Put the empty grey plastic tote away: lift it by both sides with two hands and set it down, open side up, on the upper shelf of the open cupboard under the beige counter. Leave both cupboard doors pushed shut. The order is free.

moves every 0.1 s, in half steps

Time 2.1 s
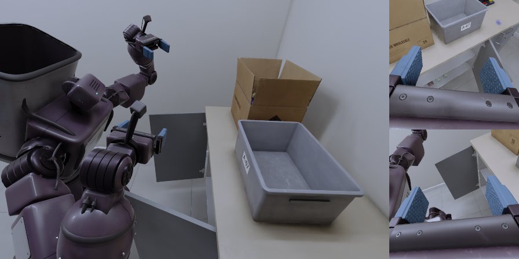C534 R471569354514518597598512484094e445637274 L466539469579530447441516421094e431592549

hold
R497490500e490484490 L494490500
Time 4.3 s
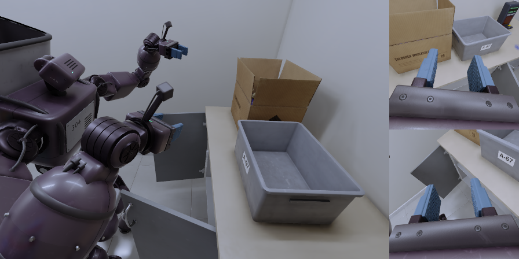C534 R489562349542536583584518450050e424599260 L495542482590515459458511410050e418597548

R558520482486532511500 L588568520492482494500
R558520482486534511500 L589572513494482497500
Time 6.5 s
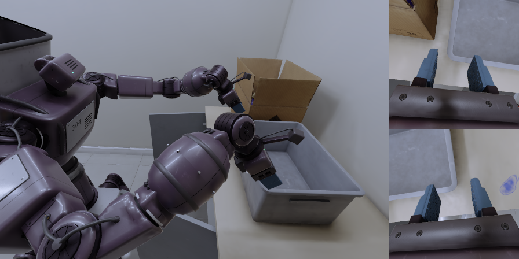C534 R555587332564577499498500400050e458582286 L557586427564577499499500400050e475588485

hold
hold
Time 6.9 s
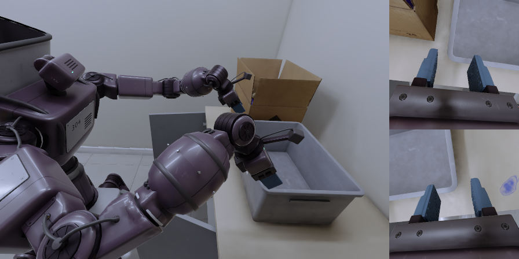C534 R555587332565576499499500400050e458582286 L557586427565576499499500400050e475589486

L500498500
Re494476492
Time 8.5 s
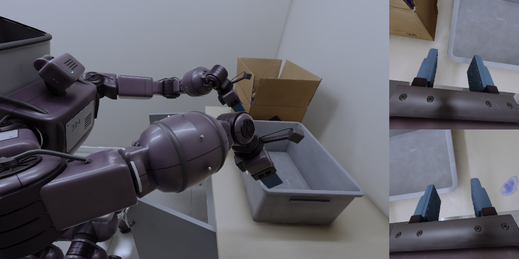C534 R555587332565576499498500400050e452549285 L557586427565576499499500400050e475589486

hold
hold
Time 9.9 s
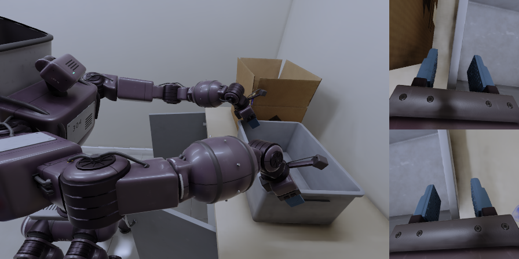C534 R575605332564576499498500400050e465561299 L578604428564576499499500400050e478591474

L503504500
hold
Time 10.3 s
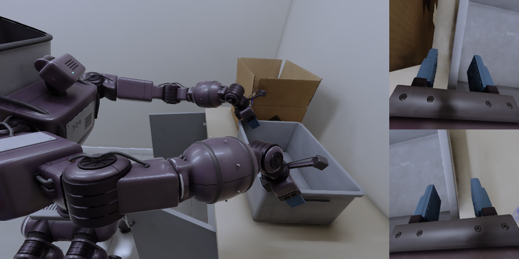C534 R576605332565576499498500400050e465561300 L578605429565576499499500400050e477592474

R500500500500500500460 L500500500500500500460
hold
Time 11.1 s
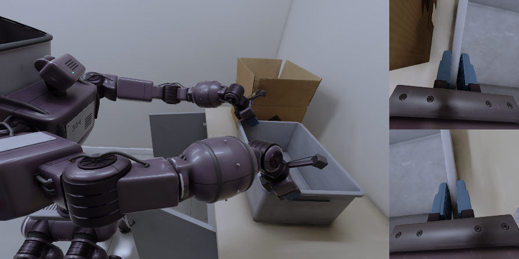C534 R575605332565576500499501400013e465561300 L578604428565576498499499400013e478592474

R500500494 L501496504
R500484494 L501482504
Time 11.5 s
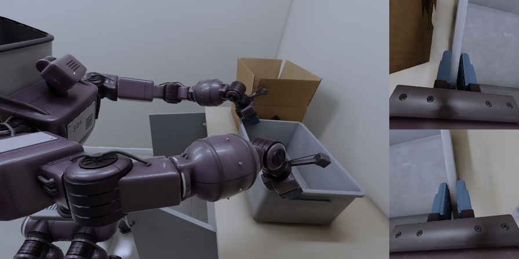C534 R576602332564577500499501400013e465561300 L579601428563577498499498400013e478590473

R497438494 L496440504
R496458496 L497458506
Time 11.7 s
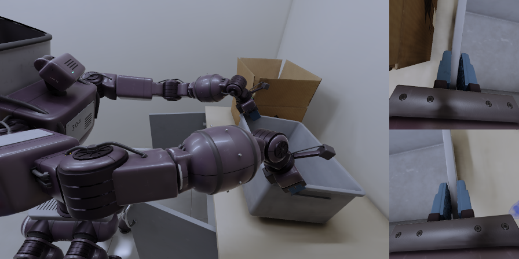C534 R575596332564577500499501400013e464557301 L577595428563578498499498400013e478586472

hold
R503500494 L504502504
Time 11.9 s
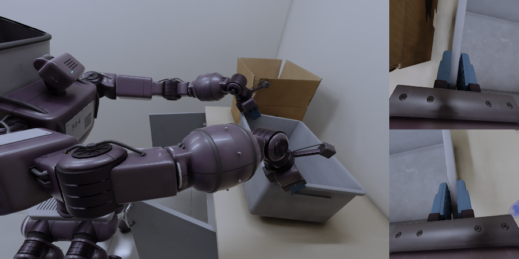C534 R576597332564577500498501400013e464557301 L578595428563578498499498400013e478585472

hold
R493482496 L494486506
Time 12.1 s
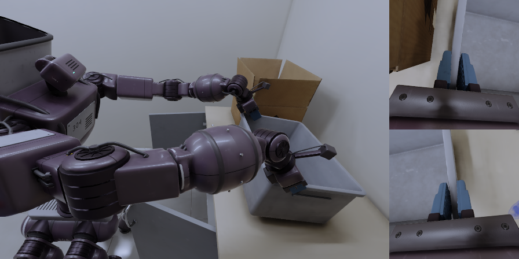C534 R576596332564577500499501400013e464557301 L578595428563578498499498400013e478586472

R477478497 L477480506504500493500
R460480500499500496500 L459482504504500493500
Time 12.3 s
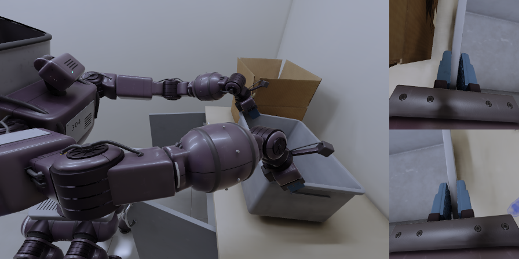C534 R573595332564576500499501400013e463556300 L575594428563577498499498400013e478585473

R435474500497500494500 L435476503
R414464501 L414470504504500490500e485528566
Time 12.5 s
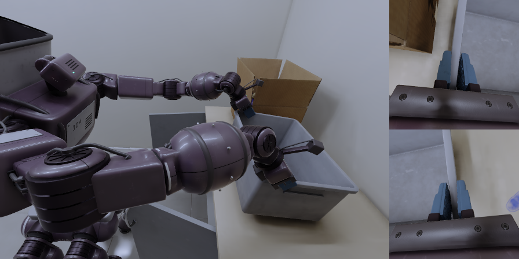C534 R566593332566575500499501400013e460553294 L569592428564577498499499400013e477587479

R394464504499500496500 L395472506
R387478506 L385484507
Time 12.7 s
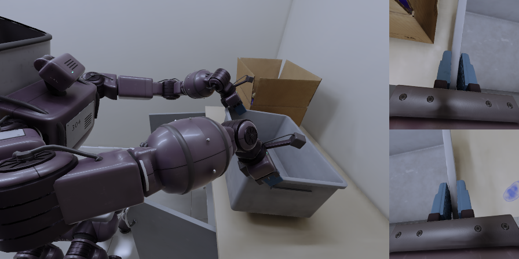C534 R555590333567574499499500400013e453549287 L558589429565576498499498400013e475590485

R384492506 L385494507
R384492506e435480443 L385494507
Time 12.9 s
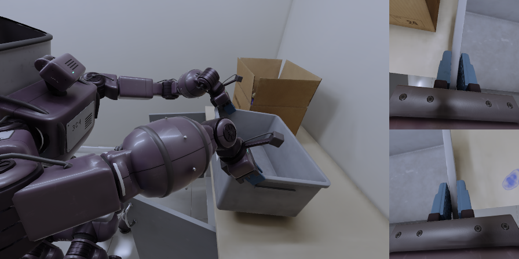C534 R544591333567575499499500400013e447547281 L546589429565576498499499400013e473593492

R383490510e436480451 L383492510503502492500
R383488516499500499500e439480459 L383492516e472496565
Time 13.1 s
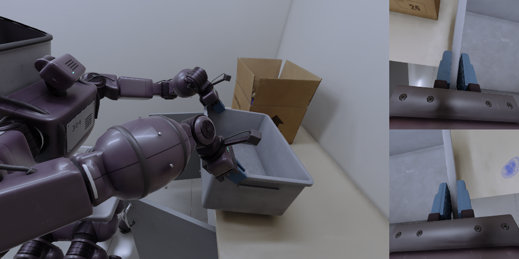C534 R532590334567574499499500400013e440546275 L534589430565576498499498400013e471595497

R385490527e449484469 L388494527504502493500e468480575
R390490540500500503500e463484480 L391492538504502496500e460462582
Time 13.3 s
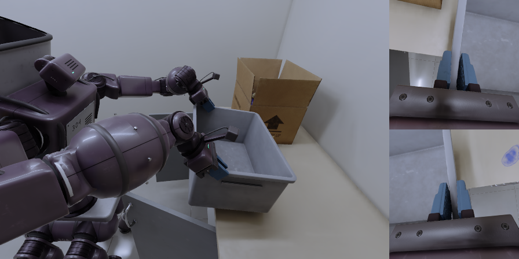C534 R521590337567574499498500400013e435544272 L523589433565576498499498400013e467594504

R398490557500500506500e486482497 L398490557504500501500e452450591
R408484572500500511500e504478513 L408486572504500504500e442442595
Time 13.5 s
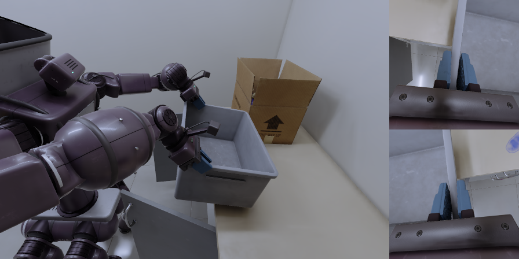C534 R511589342565576499499500400013e432543271 L513588439562578498499499400013e463589513

R415484585500500514500e524474530 L417486584503500506500e435456593
R422484592500500514500e534472540 L422486592503500506500
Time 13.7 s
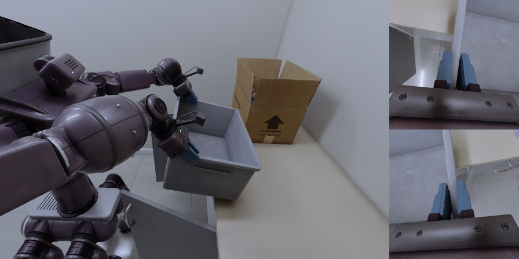C534 R504588349562579499498500400013e434540273 L507587445559581498499498400013e457585522

R427486596500500514500e541466552 L427488593503500506500
R428484598501500513500e544466561 L428484595504500504500
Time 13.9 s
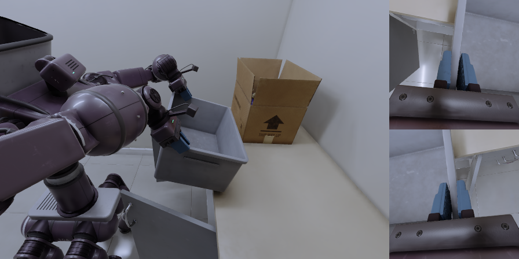C534 R495588360557582499498500400013e438537278 L498587457554584497499498400013e448582531

R425484595501500513500e542466565 L427484593506500506500
R428484595501498513500e542466571 L428484592504500507500e390466574
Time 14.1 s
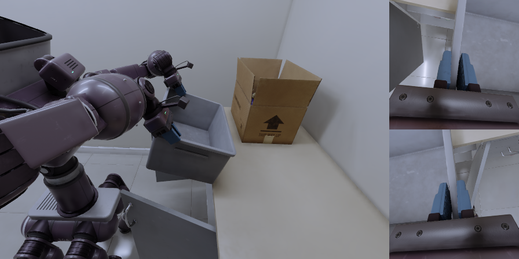C534 R490587367554584499498500400013e443534284 L492586464551586498498498400013e438579539

R434486589500498511500e540466574 L434488586503500506500e387464562
R436488584500498511500e535470572 L438492582504500504500e380454555
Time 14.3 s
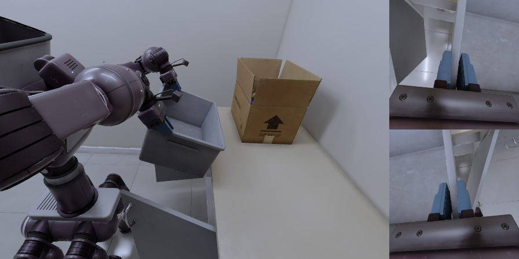C534 R483586376550587499498500400013e447531292 L485585473547588498498498400013e427576546

R448486569501498510500e526474562 L449488568504498504500e384436543
R456486552501498507500e518482547 L458486551504498501500e407438526
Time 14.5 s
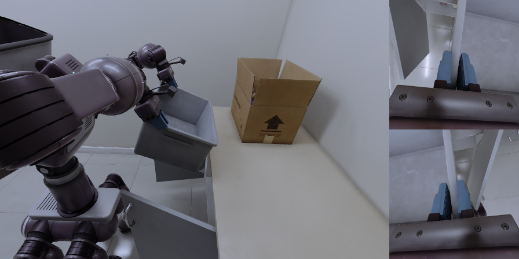C534 R477585385546589499498500400013e450528298 L479584481544590498498498400013e415570550

R468490538501498504500e513486538 L469488537504498499500e431460513
R475494534501498504500e511486534 L476492533504500499500e456494513
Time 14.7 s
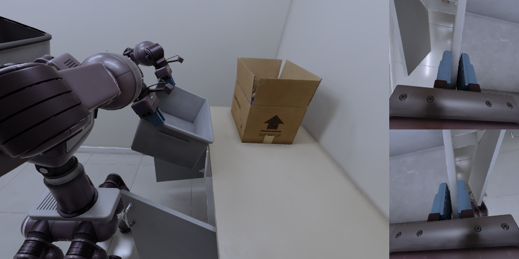C534 R474585388545589499498500400013e451527302 L476584484543590498498498400013e407566552

R473494535501498507500e510488535 L476494533504500501500
R470494538501498507500e511488537 L473494535e476544510
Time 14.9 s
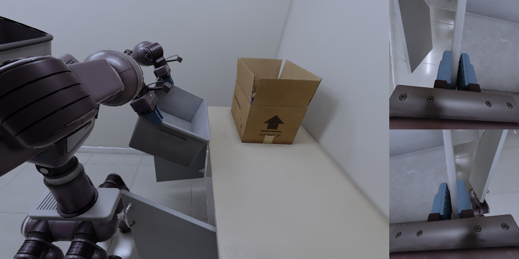C534 R471585391543590499498500400013e453526306 L474584488541591498498499400013e404568553

R462510552501498507500e521494555 L463510545503500500500
R453534564e531498576 L453532558503500500500e467624510
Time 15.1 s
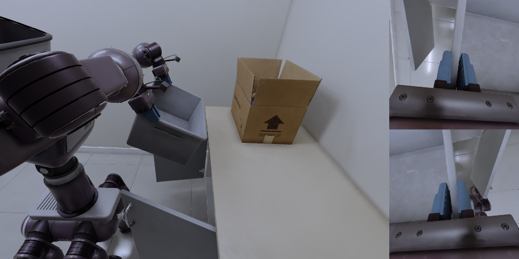C534 R468586396542591499498500400013e454525311 L470585493540592498498499400013e402576554

R463568557501498501500e538514575 L462570550503500497500e453624507
R483596534500498494500e542532562 L482598527501500490500e442594501
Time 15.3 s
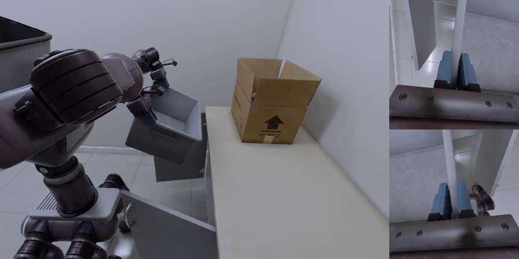C534 R464595402542591499498500400013e458526318 L467594499541591499498499400013e397590555

R500608511501500490500e541548549 L497608503501500487500e441574500
R500610503501500490500e541556544 L499608496501500487500
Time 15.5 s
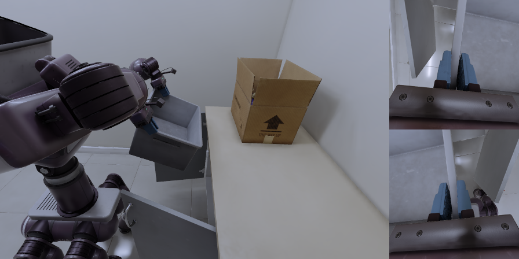C534 R465606402546589499498500400013e463531323 L467605499545589499499500400013e391598555

R503608506500500489500e540564545 L500606497501500487500
R503612506499500490500e540570545 L501610496501500487500
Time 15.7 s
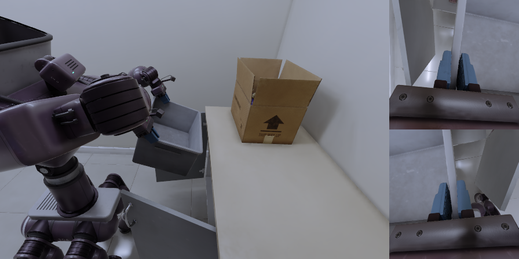C534 R465618402550587499498500400013e467537327 L468617500549587499499500400013e386606554

R506610503499500490500e537576545 L501610493500500489500
R504610501499500490500e534582545 L500610492500502489500
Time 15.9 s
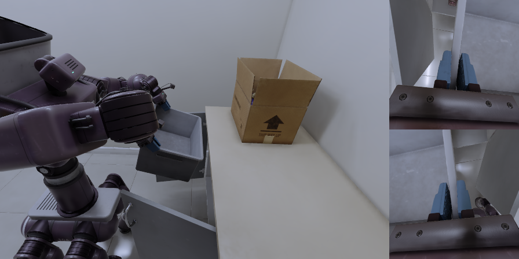C534 R466629402553585499499500400013e471545332 L468629499553585499499500400013e380613552

R504612504500500489500e530588544 L501610493500502489500
R507612504500502489500e524590544 L504608493500502489500
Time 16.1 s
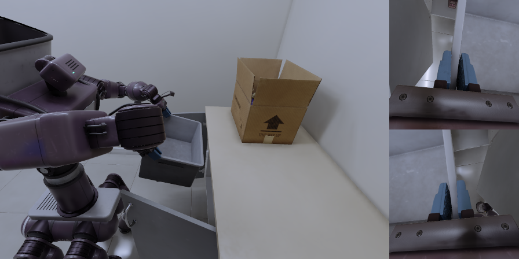C534 R466641402556583499499500400013e474554336 L469640500556583499500500400013e375620549

R506610503500502489500e518592544 L501608490501502487500
R506610503500502489500e513594541 L500608492500502489500e453570456
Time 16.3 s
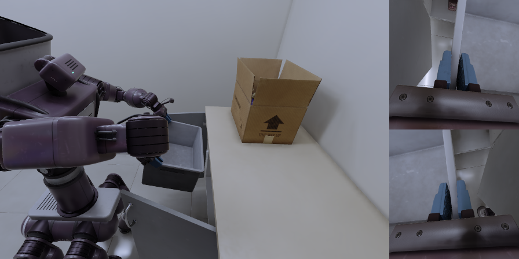C534 R467652402560580500499500400013e476563340 L470652499560580500500500400013e370627546

R504608504499502490500e509594540 L503606492500502489500e456570451
R506602503499502490500e503590537 L503600492500504489500
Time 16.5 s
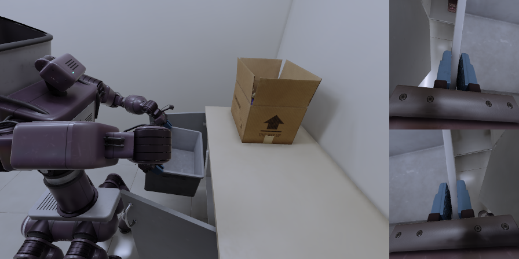C534 R468664402562578500499500400013e477573343 L470663500562578500500500400013e366634541

R504586504499502490500e499578530 L501584490501504490500
R504568504500502492500e496562524 L501564490500504492500
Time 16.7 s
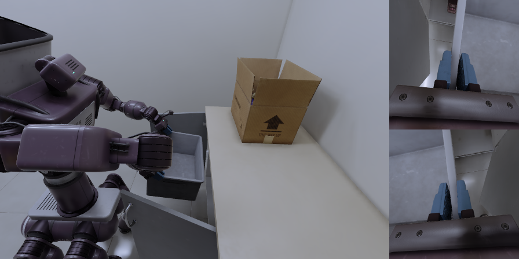C534 R468672402565576500499500400013e477581345 L471672500564577500500500400013e363639537

R501538504e496536518 L499534490
L496512490
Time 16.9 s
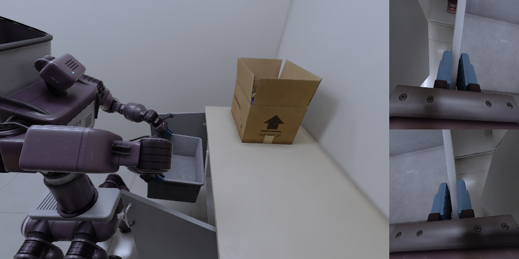C534 R468676402565576500499500400013e477585347 L471675500565576500500500400013e361641535

hold
L499494490500504494500
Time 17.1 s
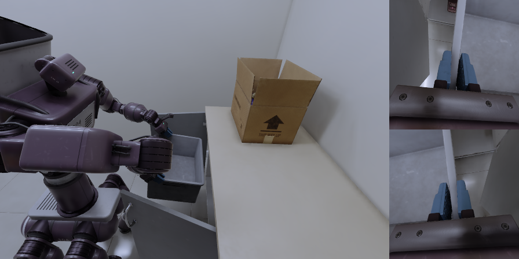C534 R468676402565576500499500400013e477585347 L471675500564577500500500400013e362641535

hold
hold
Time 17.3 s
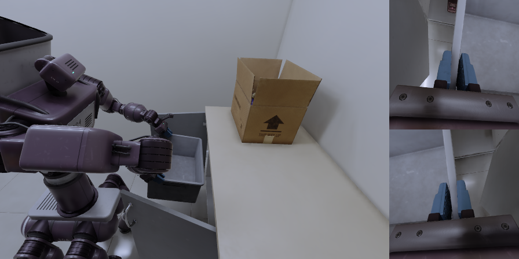C534 R468676402565576500499500400013e477585347 L471676500565576500500500400013e361641534

R516504490500502497500 L513500487501504493500
R530510476500502494500 L528508480500504492500
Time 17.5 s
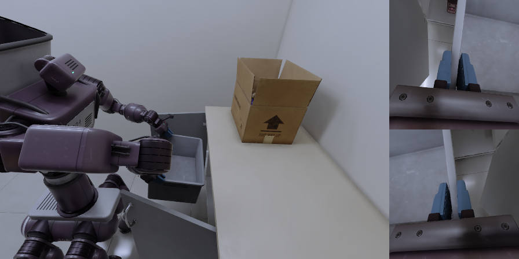C534 R470677400566575500500500400013e477586346 L472676499565576500500500400013e362642534

R545520463500504492500 L545516472500504489500
R551524460499504490500e499508473 L552520467501506487500
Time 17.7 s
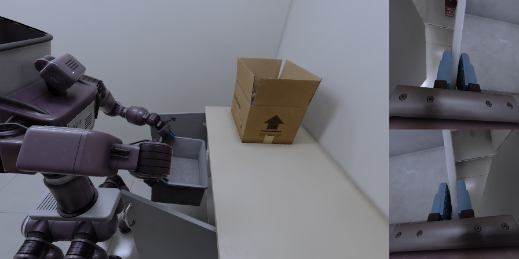C534 R475680397568573500500501400013e477586343 L477679496567574500500499400013e366646531

R555526459499504490500e499508476 L557522466501506487500
R555524459499504490500e497508477 L558520467501506487500
